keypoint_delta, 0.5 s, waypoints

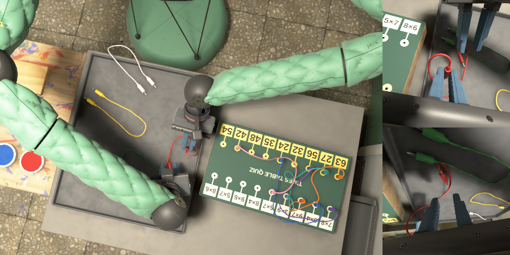R -69 1060 15, -6 85 53, -99 0 -10, 26. L -14 1051 77, -17 77 -62, -96 0 26, 10. Base. Camera 1137, 0 99 13, 100 0 0

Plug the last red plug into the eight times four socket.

R500506500500501500500501500 L501500500509499498490499503 B500500500
